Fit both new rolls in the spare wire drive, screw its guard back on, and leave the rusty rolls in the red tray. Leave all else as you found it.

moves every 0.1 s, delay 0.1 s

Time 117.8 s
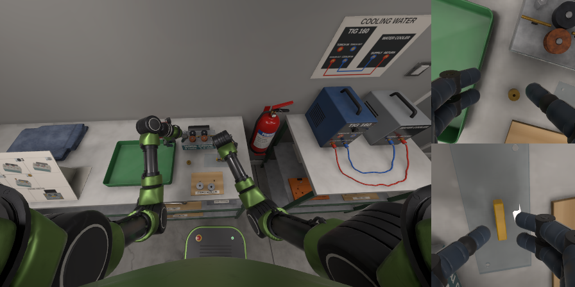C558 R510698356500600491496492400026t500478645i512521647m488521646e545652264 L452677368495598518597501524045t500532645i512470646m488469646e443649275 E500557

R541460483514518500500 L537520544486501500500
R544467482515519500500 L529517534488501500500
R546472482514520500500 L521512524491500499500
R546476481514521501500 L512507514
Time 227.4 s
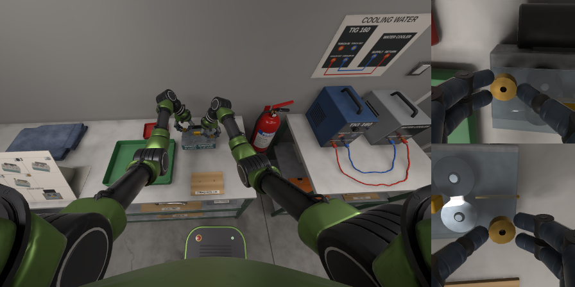C558 R495688383509600504593490535026t500477645i512519646m488520646e534627305 L453688395490599498598510517022t500522643i512483645m488482645e443629306 E500557

R501499498499430501500t500500501m500503501 L501500499501430500500
R501499497499430500500 L501500499501430500500
R501499497499430500500t500499500i500501500 L501500499502430500500
R500499496499441500500 L501500500502442500500
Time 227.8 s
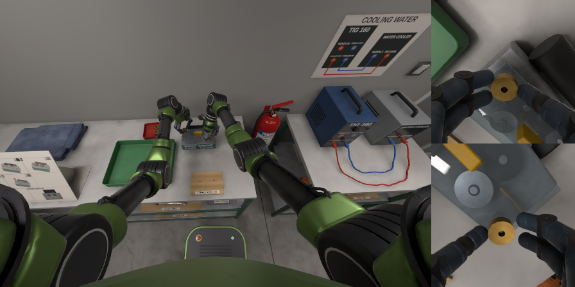C558 R495689383504600509540490591029t500476645i512522646m488523647e529614314 L453688395494599491556511582023t500522643i512483645m488482645e445636298 E500557

R500498496499462500500 L501500500502463500500
Ri500501501
L502499498501494500500
Rm500501500 Lt500499500
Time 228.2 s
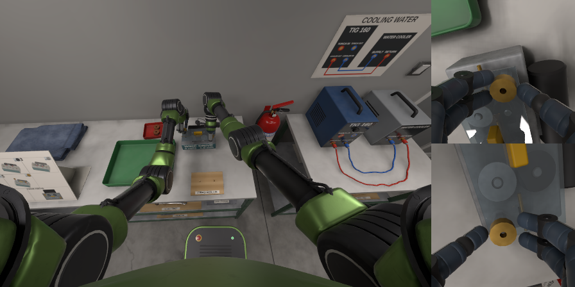C558 R495689383501600509509491599030t500476645i512523647m488523647e526607317 L453689395497600491527509596022t500522643i512483645m488482645e447638296 E500557

Rt500499501
hold
Rt500503500i500496500m500496500 L500499499t500504502i500500501m500500501
Rt500505500i500495500m500495500 Lt500493499i500506499m500506499
R502499497t500505500i500495500m500495500 Lt500483494i500513496m500512496
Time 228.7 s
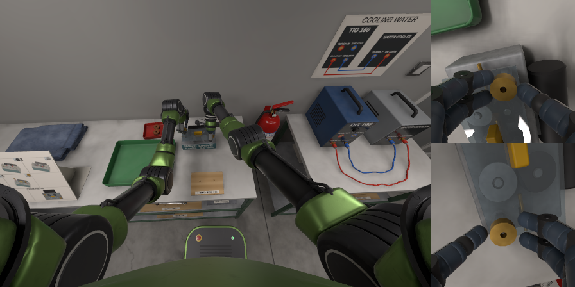C558 R494689383501600509508491599028t500477646i512521647m488522647e525607317 L453689395497600492527509596024t500523644i512483646m488483645e447638296 E500557

Rt500504499i500497499m500497499 L500498500t500479491i500516494m500515494
R502499497500504500500t500511495i500492497m500492497 L500498500500504500500i500515494
R501498498500523500500t500513495i500491497m500492497 L501498499500522500500t500481493i500516494m500514495
R501498498501545500500t500512495i500492497m500492497 L501498498500544500500t500483493
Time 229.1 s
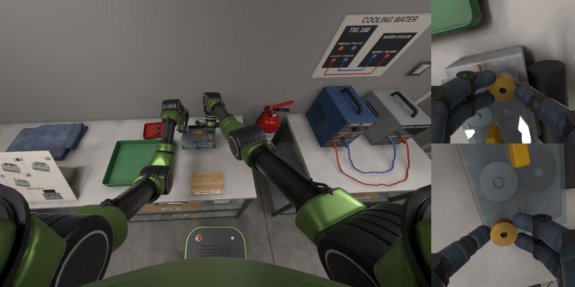C558 R494689383501600509511491599019t500481645i512517646m488517646e526608317 L453689395497600491529509595017t500519643i512485645m488485645e446637296 E500557

R501498499501561500500t500515494i500490496m500490496 L501498498500561500500t500482493
R501498498500569501500 L501498498500569500500t500480492i500517493m500515494
R501498499500572501500t500517493i500489496m500488496 L501498498500572499500t500478490i500518492m500516493
R501498499500573501500 L501498498500573499500t500479491i500517493
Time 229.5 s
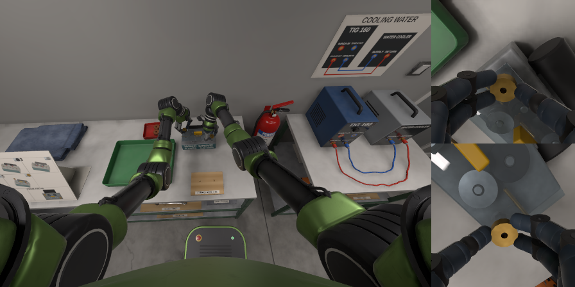C558 R494689383507600507568490572017t500481644i512515645m488516645e532622309 L453689395491599494580510559016t500519644i512486645m488486645e444633302 E500557

R502498499500573501500 L501498498500573499500i500516493m500514494
R502498499500573502500 L501498498499573499500t500481492
R502498499501573502500 L501498497499573499500
R502498498501573501500 L501498497499573499500t500481493i500515494m500513495
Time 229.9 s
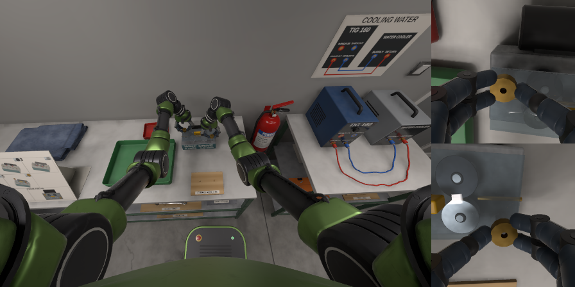C558 R494689383510600500600490500017t500481644i512515645m488516645e535632300 L453689395490599502598510481016t500519643i512486645m488486645e444624311 E500557

R502498498501573501500t500516494i500490496m500490496 L500498497499573499500t500482493
R502498498501569501500 L500498497498569499500i500514494
R501498499501550501500t500516494i500491497m500491497 L501498496498550500500m500512495
R500498498501529501500 L501498496499529500500
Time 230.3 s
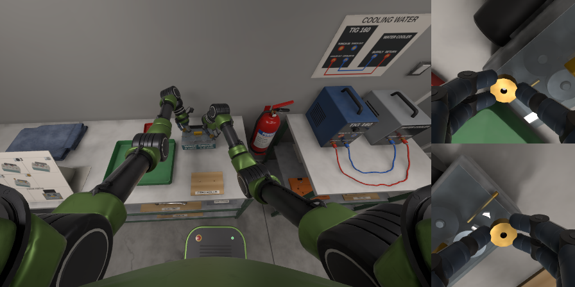C558 R495689383506600493570491429017t500480645i512514645m488515645e535637293 L453689395495600508556509417016t500520644i512486645m488487645e446611321 E500557

R500498498
Rt500514495i500492497m500491497
Rt500513495m500492497
Ri500493497
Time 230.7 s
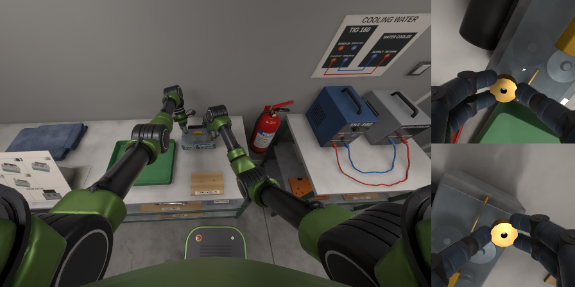C558 R494689383504600493557492418017t500481645i512515646m488516646e534637292 L453689395496600508541509409017t500520644i512486645m488486645e446609322 E500557

Rt500506498i500496499m500496499 Lt500491497i500507498m500506498
R501498498500499500500t500501500i500499500m500499500 L501498497500499500500t500501500i500501500m500501500
R501498498500498500500t500499500i500501500m500501500 L501498497500498500500t500502500i500499500m500499500
R501498498500496500500t500498500i500503500m500503500 L501497497500495500500t500503500i500498500m500498500
R501497498500483500500t500497500i500504500m500504500 L501497497500483500500
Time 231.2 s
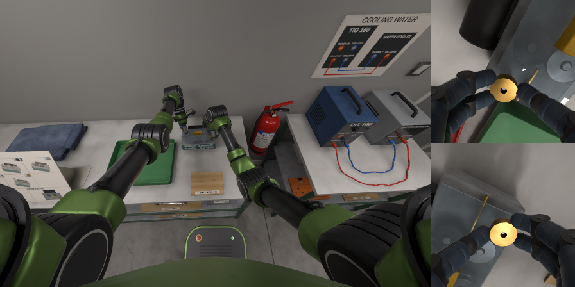C558 R495689383505600493558492419021t500479645i512517646m488517646e534637292 L453689395496600508542509410021t500522644i512484646m488484645e446609322 E500557

R501497498500463500500 L501497497500463500500i500499500
R500497498500445500500 L501497498500445500500t500499500
R500498498500435500500 L501498498500435500500t500497500
R499498499500431500500 L501498498501431500500
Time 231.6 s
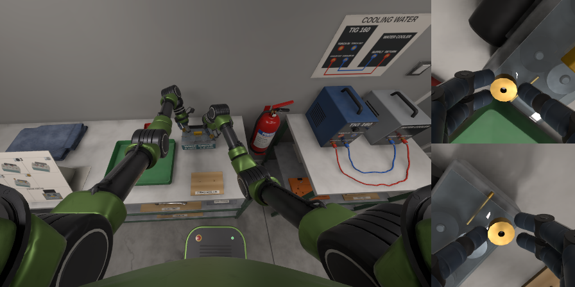C558 R495688383508600495586491450027t500476645i512520646m488521646e535635296 L453688395492600506575509435023t500523644i512483646m488483646e444618317 E500557

R500499499500430501500 L501498498501430500500
R500498499500429501500 L501498498501430499500
R500498498500429501500t500501500i500502500m500501500 L501498499501430499500
R500499498500430501500i500503500m500502500 L501499499501429499500t500498499
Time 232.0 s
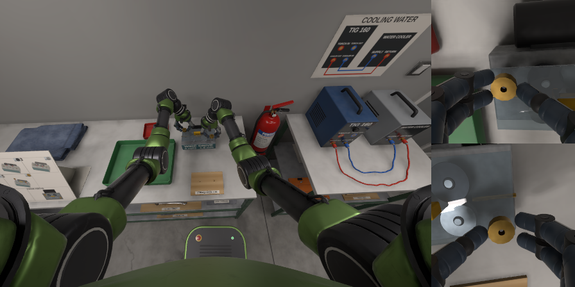C558 R495688383510599503596490526028t500476645i512520646m488521646e534627305 L453688395490599499599510507022t500522644i512483646m488483646e443629306 E500557

R500499498499430501500t500499500 L501500499501429499500
R501500498499430500500t500499500 L501501499501429499500
R501499497499429500500 L500501499501430500500
R500499496499441500500 L500500500502442500500
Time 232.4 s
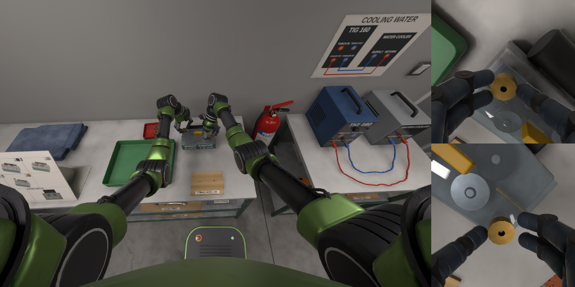C558 R495689383505599509549490586030t500476645i512523646m488523646e529615314 L453688395494600492564510576022t500521644i512483646m488483646e445636298 E500557

R500498496499462500500 L501499499502463500500t500497500
L501499499
Rm500501500
hold
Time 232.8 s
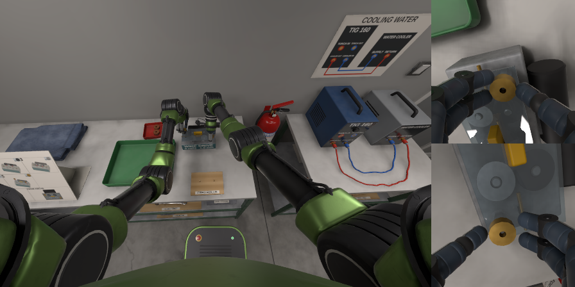C558 R495689383501600509509491599030t500475645i512523646m488523646e526608317 L453688395498600492527509596021t500521644i512483646m488482646e447638296 E500557

R501498497500500500500 Lt500498499m500501499
Li500500499
Rt500504500i500497500m500496500 Lt500497500i500502500m500502500
Ri500496500 Lt500484495i500513496m500512497
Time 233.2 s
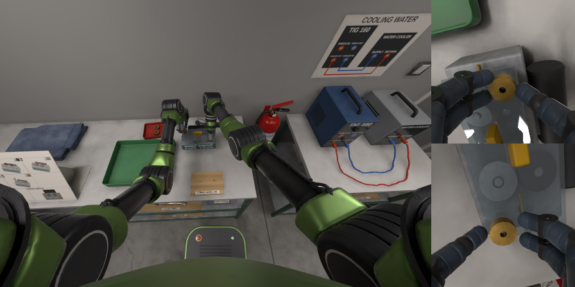C558 R495689383501600509508491599029t500476645i512522646m488523646e526607317 L453688395497600492527509596021t500520644i512483646m488482645e447638296 E500557

R501498497t500504500i500496500m500496500 Lt500473487i500522491m500522491
Rt500504500i500496500m500496500 L501499498499500500500t500470483i500524489m500524489
R501498497500504500500t500499500i500496500m500496500 L501499498499503500500t500470483i500524489m500524489
R501498497500523500500t500508497i500495498m500495498 L501499498499522500500
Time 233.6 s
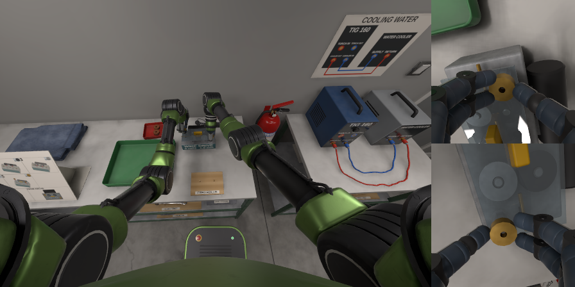C558 R494689383501600509509491599022t500479646i512518646m488518646e526607317 L453689395497600491527509596015t500518643i512485645m488485645e447637296 E500557

R500498498500545500500t500519492i500488495m500487495 L501499497500544500500t500471485
R500499497500561500500t500529485i500480491m500480491 L501499497500562500500
R500498498500569501500t500530483i500479490m500478490 L501499497500570499500
R501498498500572501500t500530484i500478490m500477490 L500499497500572499500
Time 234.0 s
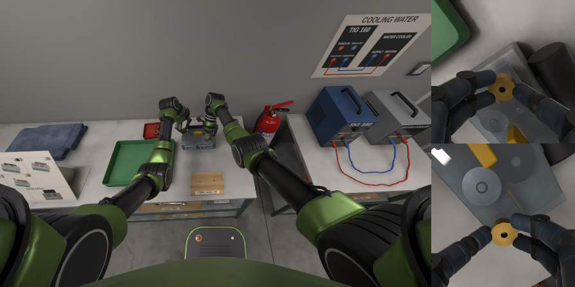C558 R494689383506600507561491579016t500482644i512515645m488516645e530618311 L453689395492599493574510566015t500518643i512485645m488486645e445635300 E500557

R501497499500573501500t500530484i500477489m500477489 L500499497500573499500
R501497499500573501500m500476489 L500499497500573499500
R501497499500572501500 L500498497499573498500
R501498499501572501500 L499498497499573498500
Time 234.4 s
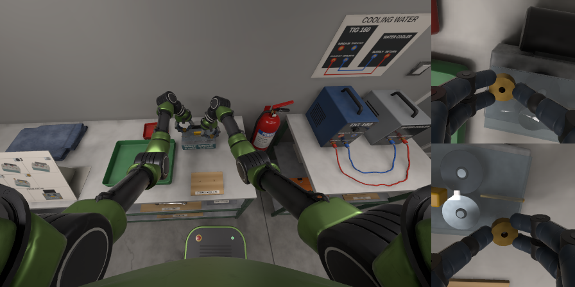C558 R494689383510600500599490509016t500482644i512515645m488515645e534630302 L453689395490599501599510491015t500518643i512485645m488486645e443627309 E500557

R502498499501572501500m500477489 L499498497499573499500
R502498499501573500500 L499498498499573499500
R502498499501569501500 L499498497499569499500
R501498499501550501500 L500498497499550499500
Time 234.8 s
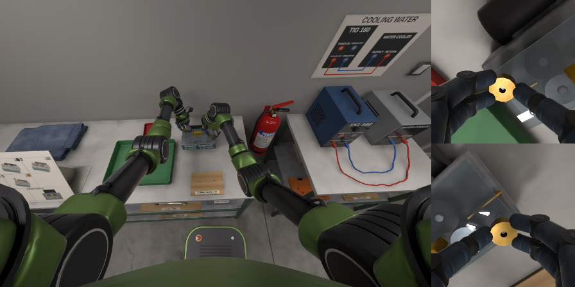C558 R494689383507600493575490435016t500482644i512515645m488515645e535636294 L453689395494600507562510422015t500518643i512485645m488486645e445614319 E500557

R501498498501528500500 L500498497499528500500
hold
hold
hold
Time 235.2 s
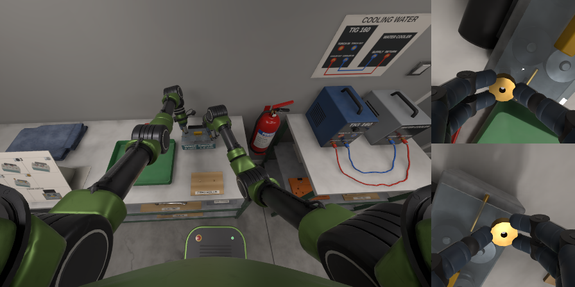C558 R494689383504600493557491419016t500482644i512515645m488515645e534637292 L453689395496600507542509410015t500518643i512485645m488486645e446609322 E500557

L501498497500501500500
hold
R501497498
hold
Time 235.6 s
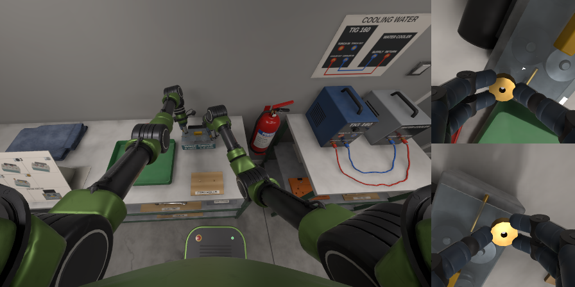C558 R494689383505600493557491418016t500482644i512515645m488515645e534637292 L453689394496600507541508409015t500518643i512485645m488486645e446609322 E500557

Rt500516494i500489496m500489496 Lt500484494i500513495m500512496
Rt500501500i500499500m500499500 L501498498500499500500t500499500i500501500m500501500
R501497498500498500500t500499500i500501500m500501500 L501498498500498500500t500501500i500499500m500499500
R501497498500495500500t500498500i500502500m500502500 L501498497500496500500t500502500i500498500m500498500
R501497498500483500500t500498499i500503499m500503499 L501498497501483500500i500497500m500498500
R501498498500463500500 L501497498501463500500i500498500
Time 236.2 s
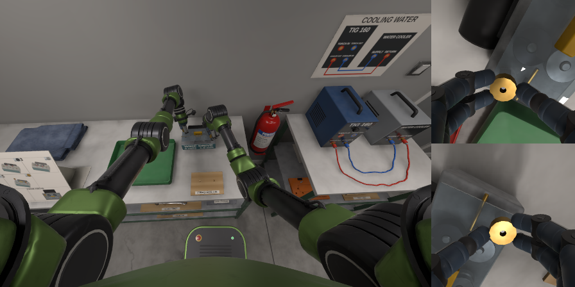C558 R494688383505600493560491420022t500478645i512517646m488517646e534637293 L453688395495600507544508411021t500521644i512483646m488483646e446609322 E500557

R501498498500446500500i500501500 L501497498501446500500t500500499m500499499
R500498498500435500500 L501497498501436500500
R499498499501431501500 L502498498500432499500
R500499499501430501500t500501500 L502498498500430499500
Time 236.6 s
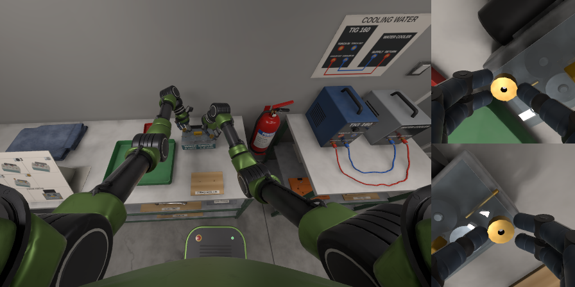C558 R495688383509600496594490467025t500477644i512519645m488519645e535634298 L453688395491599504586510450023t500522643i512481646m488482645e444621314 E500557

R500499499500430501500t500502500 L501498498500429499500
R500498499500430501500t500501500 L501499498501429500500
R500498498499430501500 L501499499501430500500
R501499498499430501500 L501500499501430500500
